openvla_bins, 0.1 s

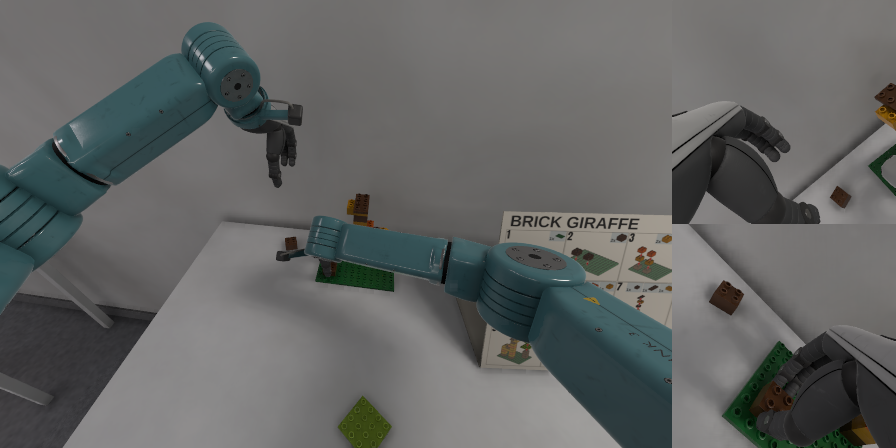R -16 101 662, 1 75 67, 11 -66 74, 25, tips 16 25 125, 21 65 126, 4 65 125. L -102 -106 520, 0 75 66, -15 66 -74, 61, tips 16 -9 124, 21 -85 126, 4 -85 125. Base. Head 2 42. Camera 548, 0 -74 -67

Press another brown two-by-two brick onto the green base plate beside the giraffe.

128 130 129 128 128 128 28 128 129 127 128 128 128 128 128 128 128 128 128 128 128 128 162 128 128 128 128 128 128 128 128 128 128 128 128 128 128
